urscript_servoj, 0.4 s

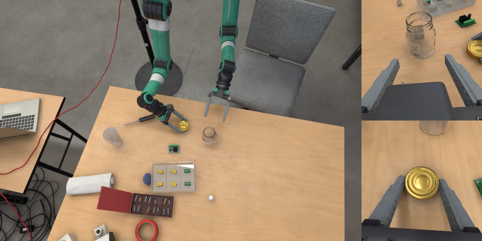R joints 52 6 100 -135 99 -77, 324 -336 15, 57 40 -72, 58 -82 0, 58. L joints -39 16 87 16 -45 -18, 401 -190 72, 53 -69 -50, -79 -61 0, 80. Torso joints 201. Base. Camera 777 -520 1182, -38 15 -91, 55 83 -9
servoj([0.8999, 0.0998, 1.7414, -2.3610, 1.7249, -1.3409]) # right
rq_move(70) # right
servoj([-0.6864, 0.2801, 1.5148, 0.2825, -0.7818, -0.3227]) # left
rq_move(0) # left
set_torso([0.201])
set_base([0.000, 0.000, 0.0000])

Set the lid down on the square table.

servoj([0.8977, 0.1030, 1.7382, -2.3616, 1.7234, -1.3394]) # right
rq_move(12) # right
servoj([-0.6867, 0.2790, 1.5142, 0.2852, -0.7794, -0.3248]) # left
set_base([0.000, 0.000, -0.0002])
